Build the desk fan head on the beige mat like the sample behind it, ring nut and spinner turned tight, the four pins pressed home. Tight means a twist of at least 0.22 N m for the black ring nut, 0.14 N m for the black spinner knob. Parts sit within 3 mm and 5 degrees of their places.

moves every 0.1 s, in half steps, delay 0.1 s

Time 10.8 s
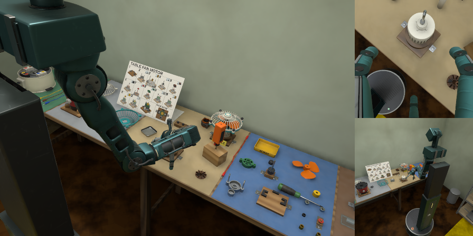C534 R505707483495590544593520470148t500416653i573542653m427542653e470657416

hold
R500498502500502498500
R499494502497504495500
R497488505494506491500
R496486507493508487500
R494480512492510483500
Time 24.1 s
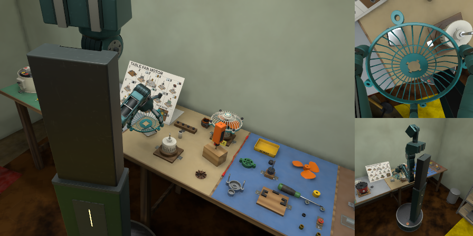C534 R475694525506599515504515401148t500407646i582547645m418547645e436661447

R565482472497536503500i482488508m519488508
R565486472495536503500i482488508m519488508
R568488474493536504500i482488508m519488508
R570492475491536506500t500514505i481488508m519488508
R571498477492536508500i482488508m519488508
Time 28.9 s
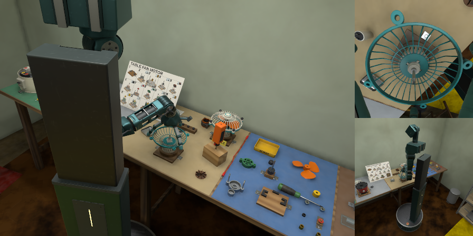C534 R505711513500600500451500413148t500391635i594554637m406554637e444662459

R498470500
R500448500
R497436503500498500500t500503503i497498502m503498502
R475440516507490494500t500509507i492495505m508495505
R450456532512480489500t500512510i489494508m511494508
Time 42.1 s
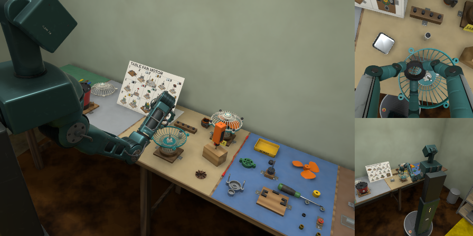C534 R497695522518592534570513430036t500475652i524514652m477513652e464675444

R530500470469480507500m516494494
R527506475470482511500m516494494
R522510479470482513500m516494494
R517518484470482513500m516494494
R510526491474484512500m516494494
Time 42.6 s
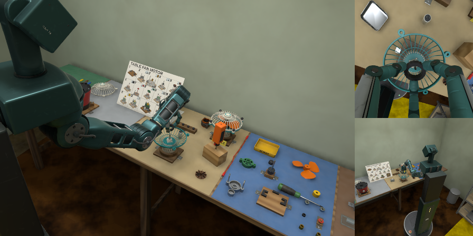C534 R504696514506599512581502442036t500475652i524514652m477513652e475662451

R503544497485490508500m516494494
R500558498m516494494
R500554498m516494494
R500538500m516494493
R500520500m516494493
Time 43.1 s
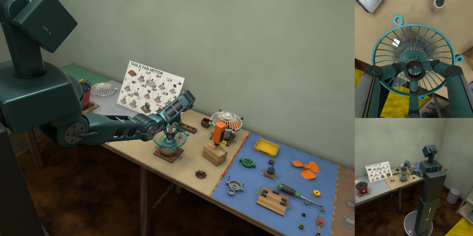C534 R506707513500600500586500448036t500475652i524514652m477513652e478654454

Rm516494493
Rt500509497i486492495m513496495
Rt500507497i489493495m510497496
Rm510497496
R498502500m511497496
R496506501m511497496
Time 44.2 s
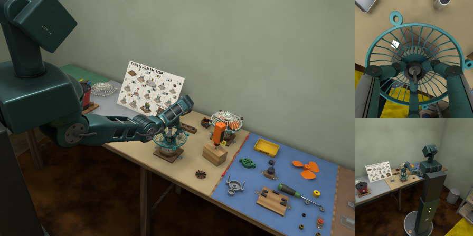C534 R505712513500600500586500448037t500474652i524514652m477513652e477655454

Rm512497496
Rt500508497m512496496
Rm512496496
R502502500500510500500t500510496i486491494m515495494
R502502500500550500500t500513495i482489492m519493492
R502502500500592500500t500515494i480488490m521492490
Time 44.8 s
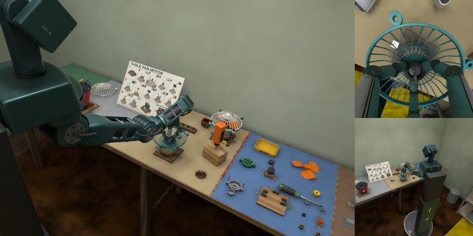C534 R505712513500600500584500446036t500475652i524514652m477513652e477656453

R501502498500614500500m521491490
R500502498500618500500m521492491
R500502498500618500500i479488490m521492491
R500502498500608500500t500511496i485491494m515494494
R501502498500568500500t500503499i495497499m504498499
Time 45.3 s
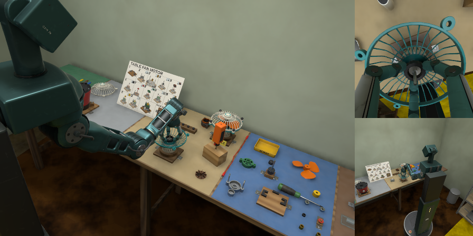C534 R505712513500600500507500400036t500475652i524514652m478513651e467672446

R501502496500530500500t500499500i501500500m499500500
R501502496500510500500t500499500
R501504498500494500500t500499500i502501500m499501500
R501502498500452498500t500498500i502501500m498501500
R501500498498410499500t500495500i504502500m496502500
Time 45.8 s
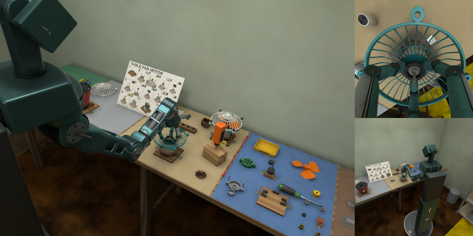C534 R505712513500600500477500403040t500472652i525515652m476514652e464675445

R502500500500388500500t500494500m495503500
R500500502500384502500t500503500i497498500m502499500
R502500501500382502500t500504500i497498500
R500498502500392502500t500504500i497498500
R500498500502430501500t500504500i497498500m504498500
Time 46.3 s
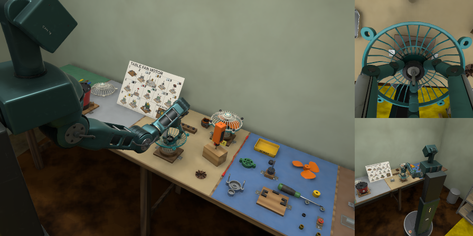C534 R506712513500600499565499424043t500471652i526515652m474515652e474663450

R500498500502480500500t500504500i497498500
R500500498500544498500t500503499i496498499m504498499
R500500498498590500500t500509496i488493495m512493495
R500500498500612500500t500516493i481489490m520489490
R500500500500616500500t500517493i480488490m520488490
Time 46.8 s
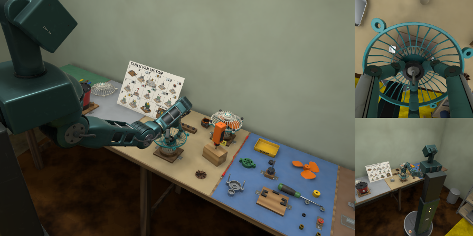C534 R506712513500600499564499423038t500473652i524514652m477513652e474663450

R498500500502618500500
R498498500502606500500t500512495i487492494m514492493
R500498502502568500500t500503499i496498499m504498499
R500500502500528500500t500499500i501500500m499500500
R500500502500508498500t500498500i501501500m499501500
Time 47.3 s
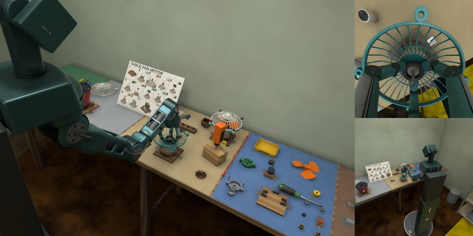C534 R505712512500600500479500402037t500473652i523513652m477513652e464675445

R500500502498494499500t500498500i501501500m499501500
R498500500498452500500t500498500i502501500m499501500
R500500500499408502500t500496500i504502500m496502500
R502500500500386502500i505503500
R502500500500384502500t500504500i498499500m503498500
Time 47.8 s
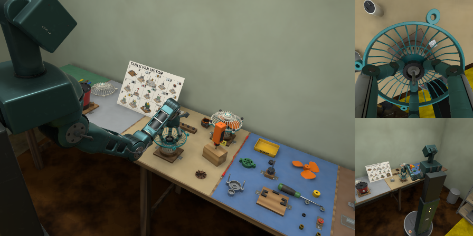C534 R505712513500600499507499400044t500469652i526515652m474515652e467672446

R500500500502384500500t500504500m504498500
R499498502502394501500t500504500m504498500
R500498500500430502500t500499500i497498500m504498500
R502498500500480500500i497498500
R502502500500542498500t500504499i496497499m506497498
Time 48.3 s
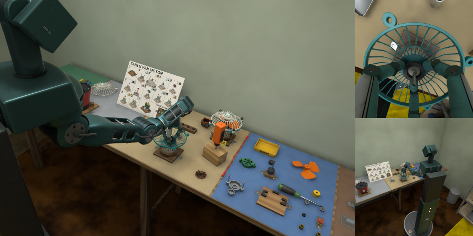C534 R505712513500600500583500445041t500471652i525514652m476514653e477656453

R502502500500590500500t500512496i488493495m514492494
R500502500500612500500t500518493i481489490m521488489
R498500500500616500500t500518493i481489490m521488489
R498500500500616500500
R498498500502606500500t500512496i487492494m515491493
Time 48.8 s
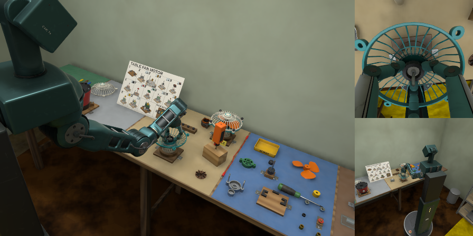C534 R506712513500600499527499404036t500472652i522513651m477513652e470670447

R498498500502568500500t500503499i496498499m505497499
R500500500500528498500t500499500i501500500m499500500
R500500502500508500500t500499500m499501500
R500500502500494500500t500498500i501501500m499501500
R500500500500452500500t500498500i502501500m499501500
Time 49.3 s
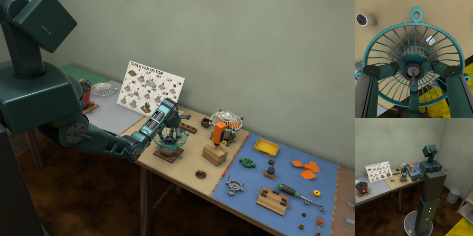C534 R506712513500600500475500403040t500470652i524514652m475514653e464675445

R500500498498410500500t500496500i503502500m497502500
R500500500500388500500t500498499m497502499
R500500500500384500500t500504500i498499500m501499499
R502500500500382500500t500504501m501500500
R500498502500392502500m499500500
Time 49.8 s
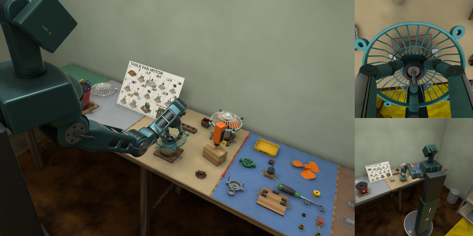C534 R505712512501600499547499412046t500468652i526515652m473516652e471667448

R500498502500430502500t500499500i497498500
R500500500500480502500t500507497i492496497m509495497
R500502498500540500500t500514495i484491493m518490493
R500500498500586500500t500518493i479488489m522487490
R498500499500610500500m520489491
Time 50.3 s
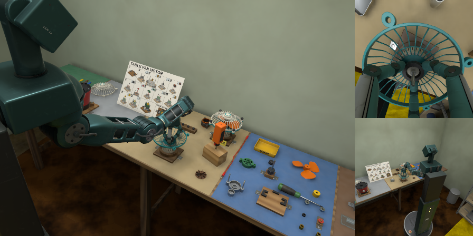C534 R506712513500600500578500437037t500473652i522513651m476514651e476658452

R498500499500616500500
R498500500500616498500
R498500500500610498500t500512495i485491493m514492494
R498498500501572498500t500504498i495497498m505497498
R499500502501532498500t500499500i501500500m499500500
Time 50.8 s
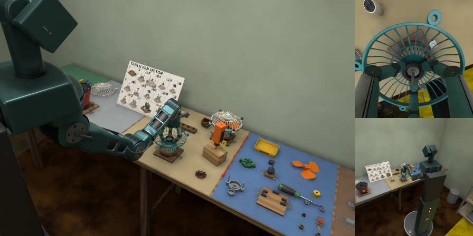C534 R506712512499600499490499401036t500473652i522513651m477513651e466674445

R500500502500510498500t500499500
R500500502500496500500t500498500i501501500m499501500
R500500500500456500500t500498500i502501500m499501500
R500500500500412500500t500496500i503502500m497502500
R502500501500388500500t500497500m498501500
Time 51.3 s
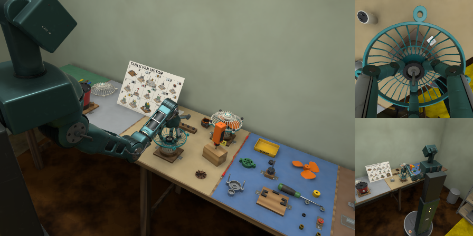C534 R505712512500600500487500401042t500470652i525515652m475514652e465674445

R502500501500384500500t500502501i499499501m501499501
R502500500500384500500i497498501m503498501
R500498500500392500500t500504500
R500498500500426502500t500503500
R500498500500472502500t500507497i492495496m508496496
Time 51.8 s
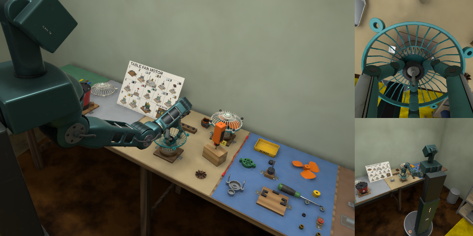C534 R506713513501600500576499436041t500470653i525514653m475514653e476659452

R502500500500534500500t500513495i484491492m516491492
R502500500500584498500
R501498498500610498500t500512495i485491493m516491493
R501498498502616500500t500514495i483490492m518490492
R500498500502616500500t500516493i480489490m519489490
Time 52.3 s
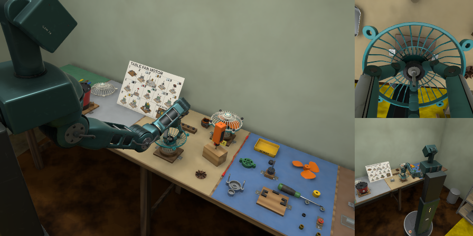C534 R505713513500600499550499413037t500473652i523513652m477513652e472666448

R500498500500612498500t500513495i484491492m516491492
R500498500500576498500t500505499i494496498m506496498
R500498500502534500500t500499500i501500500m499500500
Rt500498500
R501498498500502500500t500498500i501501500m499501500
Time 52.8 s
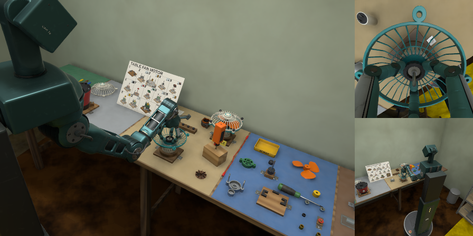C534 R505713513500600500476500403038t500472652i524514652m476514652e464675445

Rt500498500i502501500m499501500
Rt500496500i503502500m497502500
R498500500
Rt500498500i503502500
R500500500500482500500m498501500
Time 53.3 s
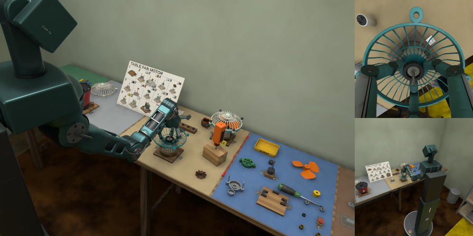C534 R506712513500600500475500403047t500467652i527515652m473516652e464675445

R500500500500440500500i502501500
R500500500498404500500t500499500
R502500500500388500500
R502500500500386500500t500504500i496498500m504498500
R502500501500386502500
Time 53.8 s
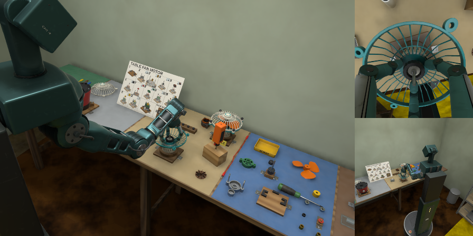C534 R505712513500600499533499406051t500466652i529517652m471517652e470669447

R500498502502400501500t500505500i496498500m504498500
R498498500502440501500t500505500i496498500m504498500
R498502499500492500500t500504500i496498500m504498500
R500502500498554500500t500502499i496498499m503498499
R500502498500596500500t500507497i489494495m510494495
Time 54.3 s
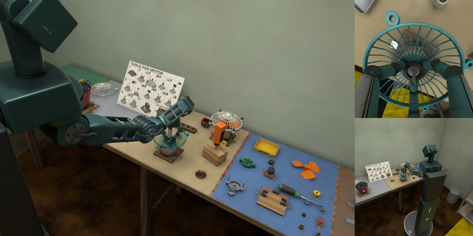C534 R505712513500600500583500444040t500473653i525514653m476514653e477657453

R500500498500614500500t500512495i484491492m516491492
R498500500500618498500t500515494i482489491m518490491
R498500500500618498500t500517493i480489490m519489491
R498498500501600498500t500510496i488493495m511493495
R500498502502560500500t500501500i498499500m502499500
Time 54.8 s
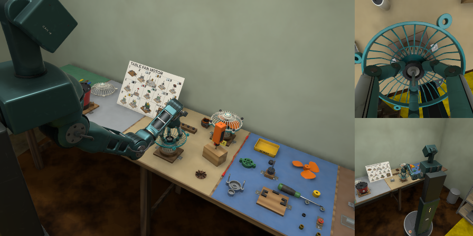C534 R505713512500600499503499400036t500473652i523513651m478513651e467673445

R500498502500524500500t500499500i501501500m499501500
Rt500498500i501501500m499501500
R500500500500486498500t500498500i502501500m498501500
R500500500500442500500t500498500i502501500
R500500500500404500500t500497500i503502500m497502500
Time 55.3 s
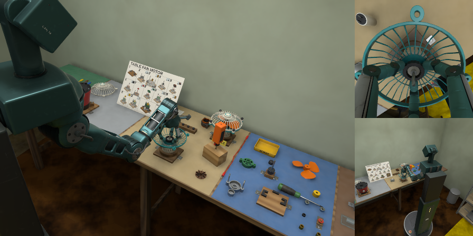C534 R505712513500600500479500402041t500471652i525515652m475514652e464675445

R502500500500386500500
R502500500500384500500t500504500i497498500m503498500
R502498501500384502500t500504500m503498500
R500498502500400502500t500504500m503498500
R500498500502438501500t500499500i496498500m503498500
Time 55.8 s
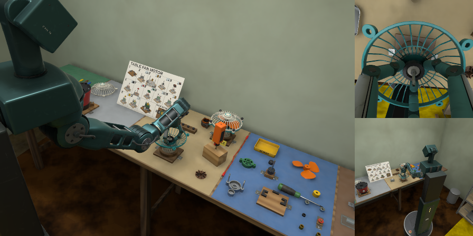C534 R505713513501600499568499426041t500471652i526515652m475514652e474662450

R500500498500492500500t500505498i494497498m506496498
R501500498500554500500t500512496i486492494m514492494
R500502500500596500500t500518493i479488489m521488489
R500500500500614500500
R500500500500616500500
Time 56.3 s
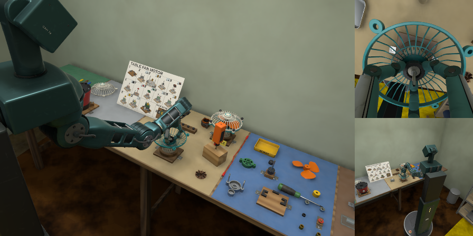C534 R505713513500600500561500421036t500473652i523513652m477513652e473664449

R502500500500618500500t500515494
R500498500500600498500t500509497i487493495m512493495
R500498500501560498500t500502499i498499499m502499499
R500498498500524500500t500499500i501500500m499500500
R501500498500506500500t500499500i501501500m499501500
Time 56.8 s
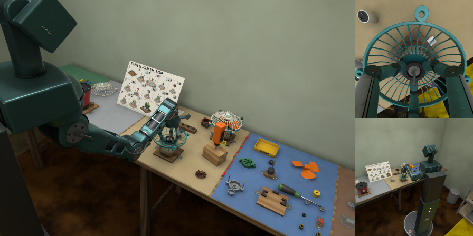C534 R505713513500600500478500403037t500473652i524514652m477513652e464675445

R500500500500486500500t500499500i501501500m499501500
R500500498500442500500t500498500i502501500m498501500
R500500498498402500500t500495500i504502500m496502500
R502500500500386500500t500496500i504502500m496502500
R502500501500384502500t500504500i496498500m503498500
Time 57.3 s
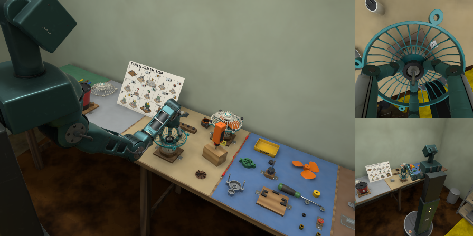C534 R505713512500600499512499401045t500469652i526515652m474515652e467672446

R502500501500384502500t500504500i496498500m504498500
R500498502502398501500t500504500i496498500
R498498500502438500500t500499500i497498500m504498500
R498498500500492500500t500505499i493496498m506496498
R500500500498554500500t500512496i485491493m514492494
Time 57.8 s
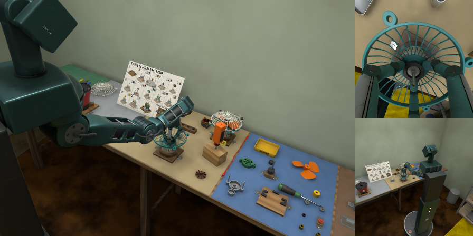C534 R506712513500600500584500446040t500471652i525514653m476514652e477656453

R500500500500598500500t500517493i478487488m521488489
R498500499500614500500i479488489
R498500499502616500500
R498498500500616500500m519489490
R498498500500600498500t500509497i487493495m512493495
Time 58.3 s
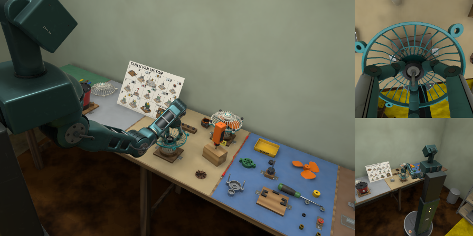C534 R506713513499600500523500403036t500473652i523513652m478513652e469671446

R498498500500560498500t500502499i498499499m502499499
R498498500501524498500t500499500i501500500m499500500
R500498502500508500500t500499500i501501500m499501500
R500500500500486500500t500498500i501501500m499501500
R500500500500442500500t500498500i502501500m498501500
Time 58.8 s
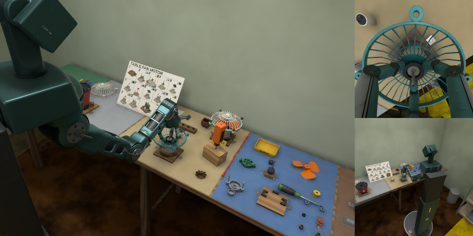C534 R505713513500600500475500403040t500471652i525514652m476514652e464675445

R500500500500402498500t500496500i503502500m497502500
R502498500500386500500
R502500500500384500500t500504500i496498500m504498500
R502500501500384500500t500504500m504498500
R500500502500400502500t500504500m504498500
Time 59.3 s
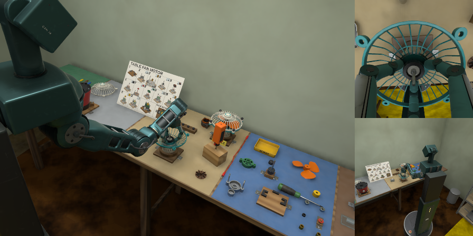C534 R505713512500600500551499414046t500469652i527516652m474515652e472667448

R500498500500438502500t500501500i498499499
R500498500500492500500t500507498i490494496m511494496
R502500500500554500500t500513495i482490491m518489491
R502500500500596500500t500516493i479488489m521488488
R500498500500614498500t500511496i485491493m516491492
